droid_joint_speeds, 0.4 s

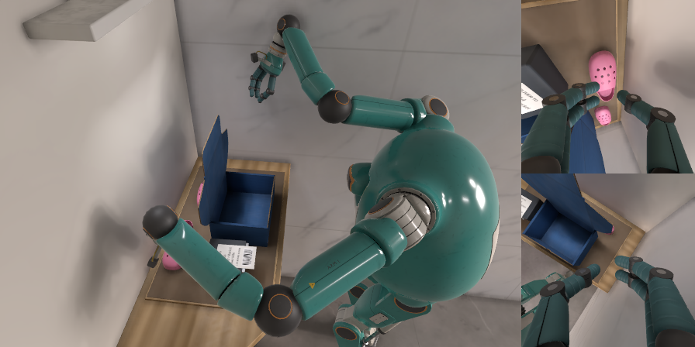R joints 130 -18 92 82 -69 -115 6, 561 -95 352, 28 33 -90, 83 -56 6, 20, tips 0 -20 144, 12 18 146, -12 18 146. L joints 51 75 -19 80 -87 81 21, 558 425 150, 36 -32 -88, 93 21 30, 24, tips 0 22 146, 12 -20 147, -12 -20 147. Torso joints 468. Base. Camera 60 828 901, 36 -67 -65, -88 -47 0

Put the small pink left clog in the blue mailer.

[0.00, 0.00, 0.00, 0.00, 0.00, 0.00, 0.00, 0.80, 0.000, 0.000, 0.000, 0.000, 0.000, 0.000, 0.000, 0.000, 0.000, 0.32, -0.41, -0.26, -0.48, 0.03, 0.23, 0.62, 0.80, 0.000, 0.000, 0.000, 0.000, 0.000, 0.000, 0.000, 0.000, 0.000, 0.000, 0.000, 0.000, 0.000]
